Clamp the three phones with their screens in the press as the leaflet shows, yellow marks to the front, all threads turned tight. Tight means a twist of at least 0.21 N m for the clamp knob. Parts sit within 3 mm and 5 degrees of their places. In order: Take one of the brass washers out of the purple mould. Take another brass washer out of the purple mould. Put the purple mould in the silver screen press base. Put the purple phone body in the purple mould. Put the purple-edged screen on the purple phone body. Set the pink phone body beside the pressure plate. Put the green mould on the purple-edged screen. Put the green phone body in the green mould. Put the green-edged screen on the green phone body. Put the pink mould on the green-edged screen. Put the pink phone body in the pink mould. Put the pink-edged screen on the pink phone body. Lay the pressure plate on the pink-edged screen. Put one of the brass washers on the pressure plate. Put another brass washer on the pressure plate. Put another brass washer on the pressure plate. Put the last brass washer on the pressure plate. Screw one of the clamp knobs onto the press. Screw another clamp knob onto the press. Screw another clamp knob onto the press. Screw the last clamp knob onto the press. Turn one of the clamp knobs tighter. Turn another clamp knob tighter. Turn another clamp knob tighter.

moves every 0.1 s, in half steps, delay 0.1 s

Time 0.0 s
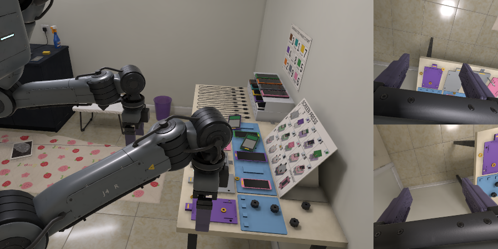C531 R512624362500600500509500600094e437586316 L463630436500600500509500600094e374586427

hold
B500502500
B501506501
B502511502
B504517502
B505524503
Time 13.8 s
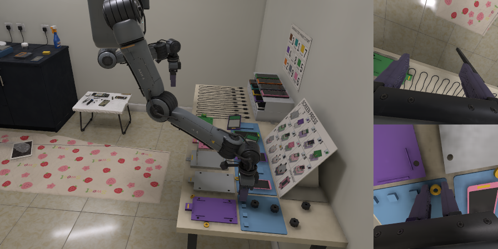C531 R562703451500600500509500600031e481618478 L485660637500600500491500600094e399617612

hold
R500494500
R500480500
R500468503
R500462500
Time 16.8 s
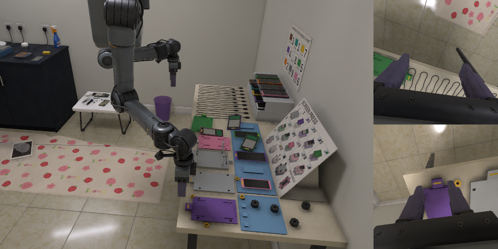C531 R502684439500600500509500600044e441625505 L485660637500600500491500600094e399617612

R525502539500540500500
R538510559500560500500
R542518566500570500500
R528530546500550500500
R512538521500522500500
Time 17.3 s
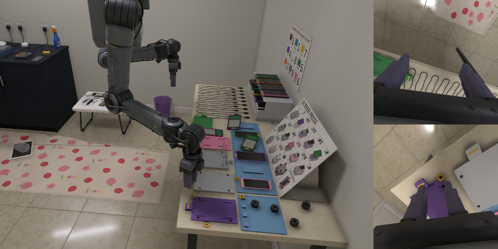C531 R510688452500600499554501584034e435624502 L485660637500600500491500600094e399617612

R503528505
hold
R501500502502500499500
hold
hold
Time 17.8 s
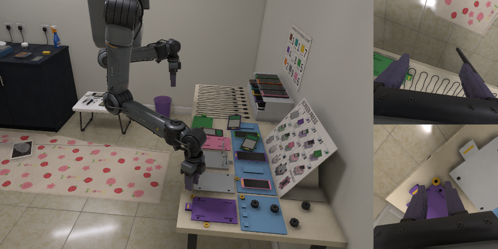C531 R511692453500600500557500582034e435624502 L485660637500600500491500600094e399617612

B500501500
B502509500
B504523500
B506536500
B507539500
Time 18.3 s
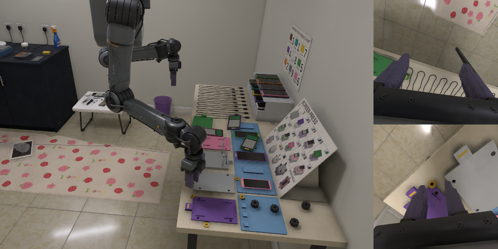C531 R511691462500600500557500582034e436624511 L486661646500600500491500600094e400617621

B506532500
B503516500
hold
hold
hold
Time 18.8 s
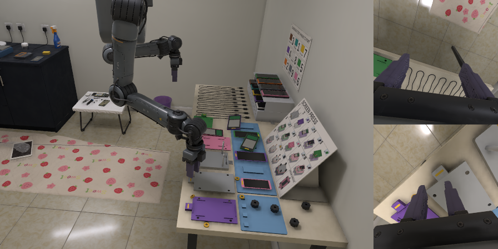C531 R512691470500600500557500582034e437624519 L487661654500600500491500600094e401617630

hold
hold
hold
hold
hold
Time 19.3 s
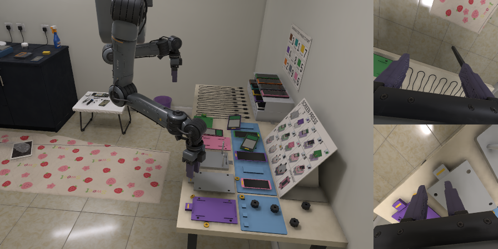C531 R512691471500600500557500582034e437624519 L487660655500600500491500600094e401617630

R497500482500484500500
R492500461500464500500
R489498439500448500500
R485500432500438500500
R489500439500446500500
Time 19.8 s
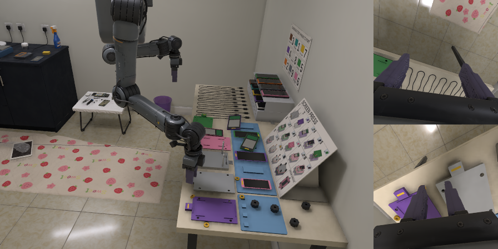C531 R510691459500600500523500597034e442625517 L487660655500600500491500600094e401617630

R491500457500460500500
R496498478500478500500
R498500494
hold
hold
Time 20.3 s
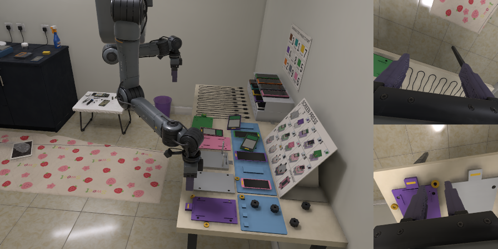C531 R509692453500600500504500600034e445626515 L487660655500600500491500600094e401617630

R500498500500502500500
R501498502498504501500
hold
hold
hold
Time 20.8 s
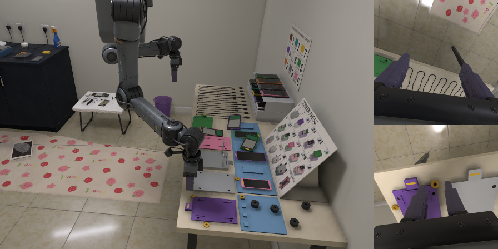C531 R509691453499600499506501600034e444626514 L487660655500600500491500600094e401617630

R500500497
R501500494
R501498494500500497500
hold
R501500502500500500500
hold
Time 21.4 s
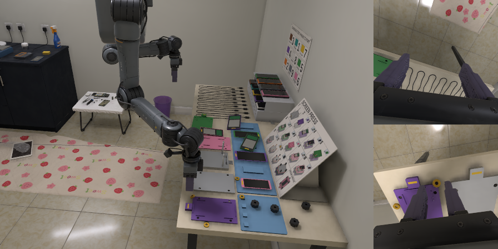C531 R509691453501600500506500600034e445626515 L487660655500600500491500600094e401617630

hold
R500500503500504500500
R501502504500508500500
R502502503
hold
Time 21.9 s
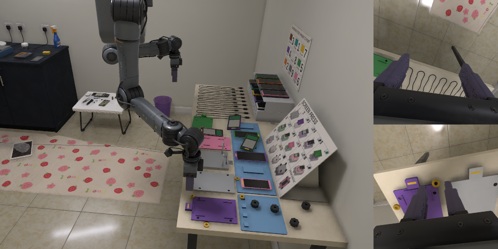C531 R509691453500600500510500600034e445626515 L487660655500600500491500600094e401617630

hold
hold
R500500500500506500500
R500500500500508500500
R500500503501506502500
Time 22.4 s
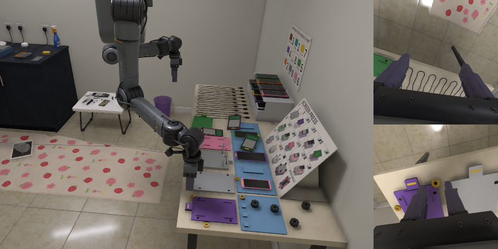C531 R509691453500600499513500599034e445626515 L487660655500600500491500600094e401617630

hold
R500498500500500500500
hold
hold
R502502499500504500500
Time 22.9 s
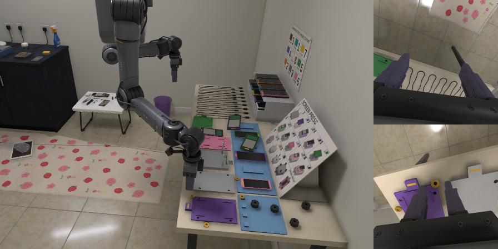C531 R509691453500600500514500599034e445626515 L487660655500600500491500600094e401617630

R503502498500508500500
hold
hold
hold
R498498497
R497498495
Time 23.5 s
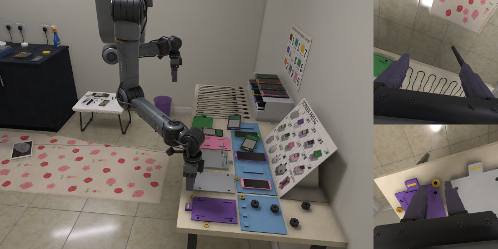C531 R509691453500600500517500598034e445626514 L487660655500600500491500600094e401617630

hold
hold
hold
R501502504499500498500
R502502506
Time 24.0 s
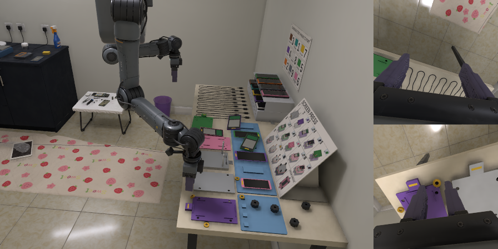C531 R509691453500600500517500598034e445626515 L487660655500600500491500600094e401617630

hold
hold
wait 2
R499500498
R497500495
hold
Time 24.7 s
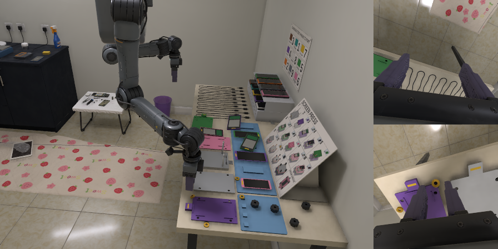C531 R509691453500600499517501598034e445626515 L487660655500600500491500600094e401617630

hold
hold
R502500503
R503498505501500502500
hold
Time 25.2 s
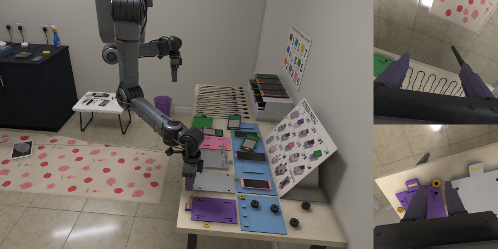C531 R509691453500600500517500598034e445626515 L487660655500600500491500600094e401617630

hold
hold
R500502500500504500500
R502502499500508500500
R500500500
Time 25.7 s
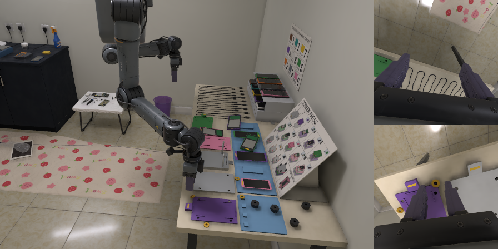C531 R509691453500600500520500598034e445626515 L487660655500600500491500600094e401617630

hold
hold
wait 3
Re505500494
hold
R502500499e508500487
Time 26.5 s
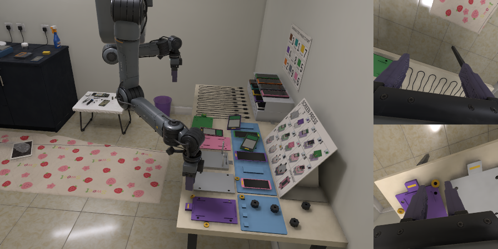C531 R509691453500600500521500598034e445626514 L487660655500600500491500600094e401617630

Re510500483
Re509500481
Re509500481
R499500498502500499500e509500481
R500504500501500492500e493500487
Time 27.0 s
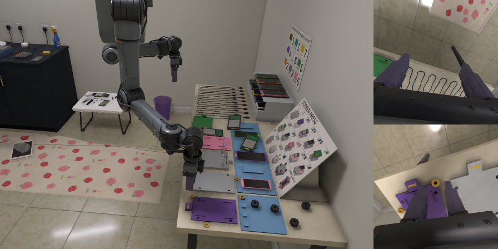C531 R509691453500600500521500598034e447626509 L487660655500600500491500600094e401617630

R500508500500500483500
R498514501499500474500
R501516502497502465500
R503518500496500461500
R502518499498500460500
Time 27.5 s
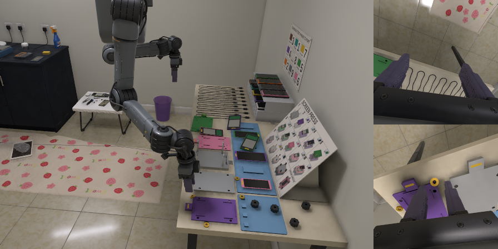C531 R510694453522598498521497598034e433624509 L487660655500600500491500600094e401617630

R504518499496500461500
R506520498496500464500
R509524499496500474500
R512528499497500485500
R514524500
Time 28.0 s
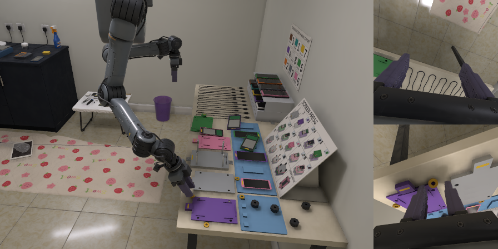C531 R511701453550587496519493598034e427623512 L486660655500600500491500600094e401617630

R512518496
R506510498
hold
hold
hold
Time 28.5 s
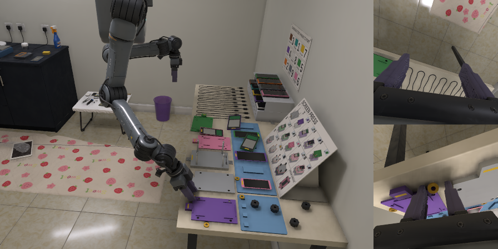C531 R513704453551586496519494598034e428623511 L487660655500600500491500600094e401617630

R500500500500500500477
hold
hold
hold
hold
hold
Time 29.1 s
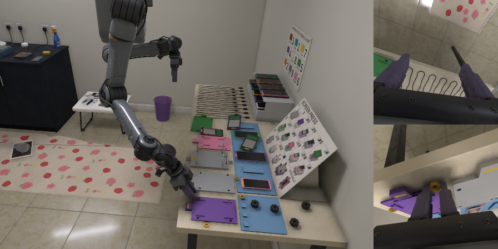C531 R513704453551586496519494598018e428623511 L487660655500600500491500600094e401617630

hold
R497490500
R496478501500500500504
R517468513501500504500
R543466529501500509500
R569472544502500513500
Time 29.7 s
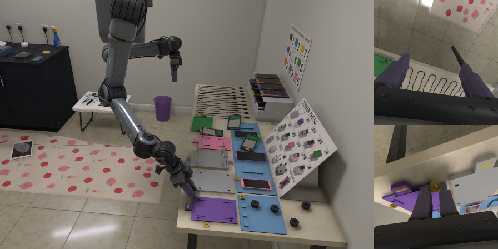C531 R515699455549587496520494598017e429623513 L486661655500600500491500600094e401617630

R579484552501502519500
R584494555502502520500
R584498555502502520500
R584500555502502520500
R584500555502500520500
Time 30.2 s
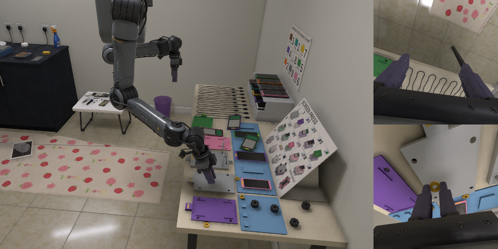C531 R537696469533594497522495597017e444625510 L487660655500600500491500600094e401617630

R584500555502500520500
R584500555500500520500
R584500555501500519500
R581500555502500520500
R580502553502500520500
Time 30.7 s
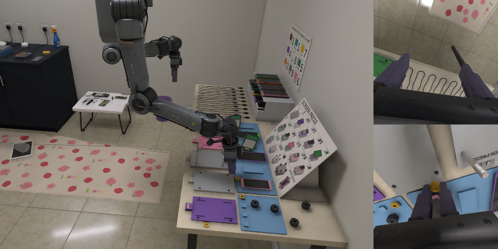C531 R560696484514599499523498597017e469623504 L487660655500600500491500600094e401617630

R578504550503500518500
R561508540502500513500
R540514528500500510500
R519514513
R506504505
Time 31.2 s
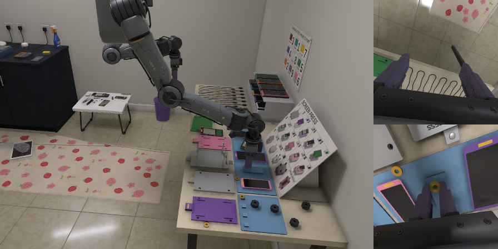C531 R576699495500600500523500597017e492614504 L487660655500600500491500600094e401617630

hold
hold
R502512499
R503522500
R502520499
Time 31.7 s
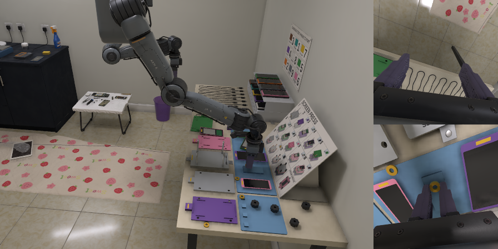C531 R577700495500600500523500597017e492614504 L487660655500600500491500600094e401617630

R500512500
R500506500
hold
hold
hold
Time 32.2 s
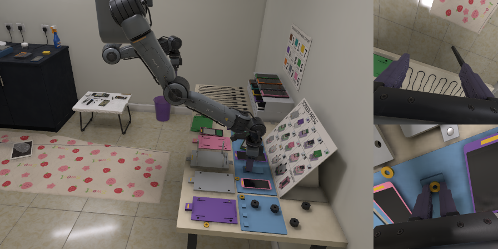C531 R577703495500600500523500597017e494613504 L487660655500600500491500600094e401617630

R498500501501500502513
hold
R500500500500500500500
hold
hold
hold
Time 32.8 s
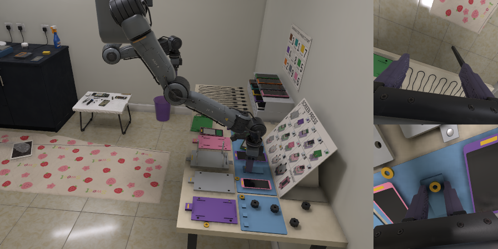C531 R577703496500600500523500597030e494613504 L487660655500600500491500600094e401617630

R500498500
R500484500
R500470500
R500462500
R500462500
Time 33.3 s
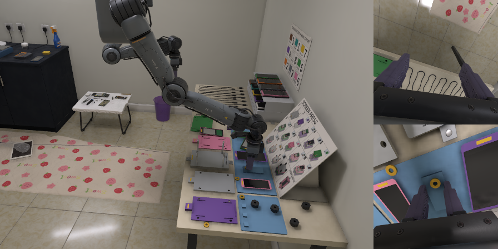C531 R577697495500600500523500597030e491614504 L487660655500600500491500600094e401617630

R500476500
hold
hold
hold
R494476495500500500513
R481454484
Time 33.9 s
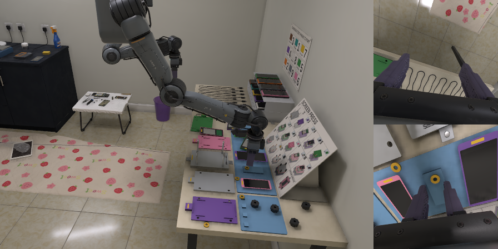C531 R577694495500600500523500597030e489616505 L487660655500600500491500600094e401617630

R453456465500498500500
R427468446500496500500
R412480435500494500500
R409490432501494502500
R409496432500494503500
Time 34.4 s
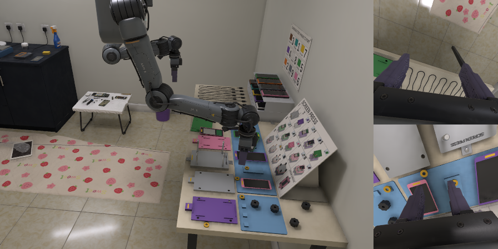C531 R560684483501600500520500598043e471623505 L487660655500600500491500600094e401617630

R409500432
R409502432500496500500
R409502432500494500500
R411500434500494500500
R411500434498496501500
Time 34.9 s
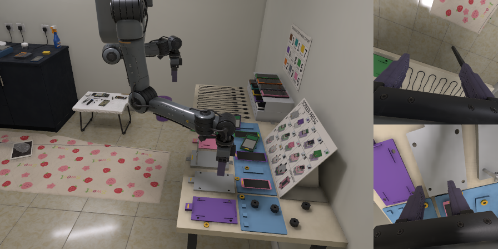C531 R535684464501600500515500599043e456625509 L487660655500600500491500600094e401617630

R412502432498496501500
R412502432501494502500
R412500432
R416500437498496501500
R430500447498496501500
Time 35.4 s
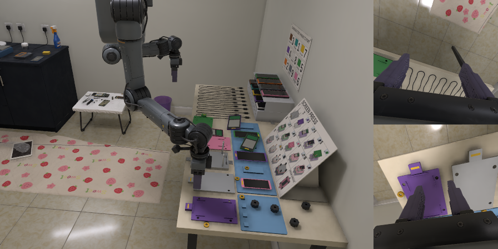C531 R511684446500600501511499599043e452626512 L487660655500600500491500600094e401617630

R449500460
R476498480500498500500
hold
R498500501
hold
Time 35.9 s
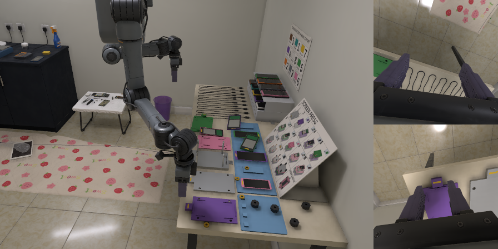C531 R502684439501600500508500600043e453626512 L487660655500600500491500600094e401617630

R502504499
R509524499
R518548497
R523566498
R523572498
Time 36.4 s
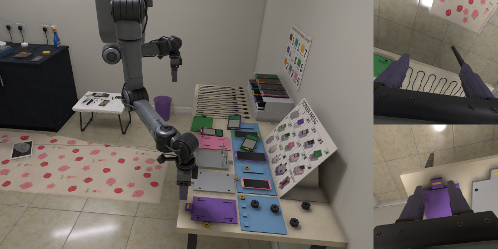C531 R504689439500600500508500600043e451626509 L487660655500600500491500600094e401617630

R514562500
R506548498
R502534499
R500522500
R501510502
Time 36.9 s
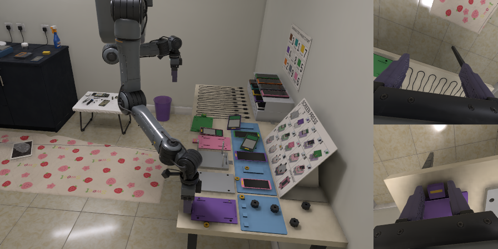C531 R507705438500600500508500600043e449625501 L487660655500600500491500600094e401617630

hold
R500500500
hold
R500500500498500501477
hold
hold
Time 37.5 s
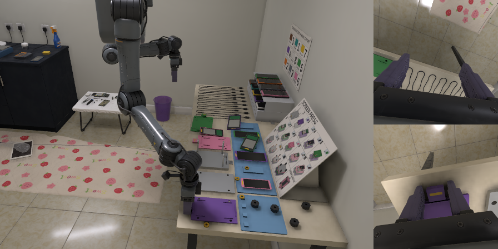C531 R507706438500600499509501600043e448625500 L487660655500600500491500600094e401617630

hold
hold
hold
R500498500
R500492500
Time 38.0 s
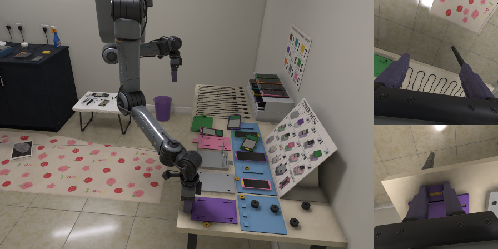C531 R507706438500600499509501600029e448625500 L487660655500600500491500600094e401617630

R500484500
R502476499
R502474499
R500484500
hold
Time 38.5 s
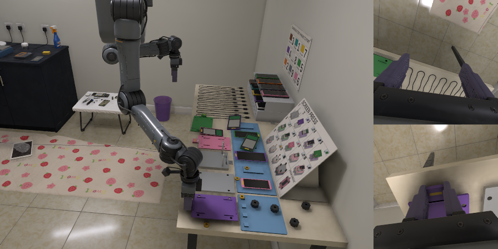C531 R507701438500600499508501600029e449625502 L487660655500600500491500600094e401617630

hold
hold
hold
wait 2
R502498499500500497500e508502511
Re512502521
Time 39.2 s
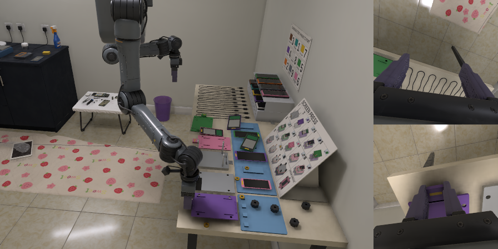C531 R507701438500600500509500600029e449625503 L487660655500600500491500600094e401617630

Re511502519
Re509502516
R500500500e510502515
R500498500e511500512
R501478502e504500512
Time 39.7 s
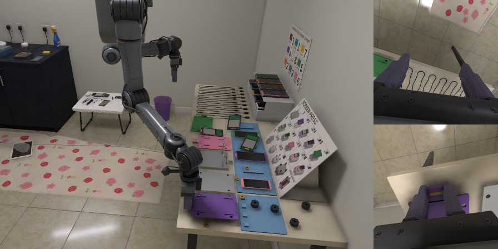C531 R507701438500600500509500600029e452626508 L487660655500600500491500600094e401617630

R500450507e494500512
R500430527e479502522
R500422554e467500533
R499434582e455498544
R505448610e442494546
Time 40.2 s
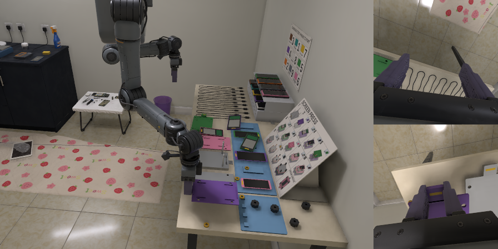C531 R508684449501600499509501600029e445626515 L487660655500600500491500600094e401617630

R501474615e435492537
R502490612e437488528
R503496614e438486517
R504500615e441484503
R502502616e446486490
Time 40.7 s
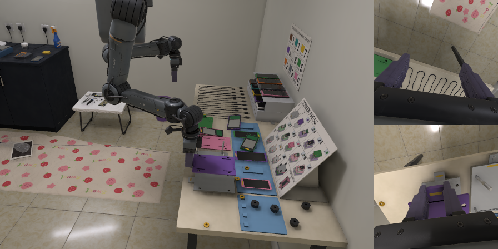C531 R508680480500600499509501600029e427622520 L487660655500600500491500600094e401617630

R503502614e454488477
R503502611
R504504608
R502510589
R501514566
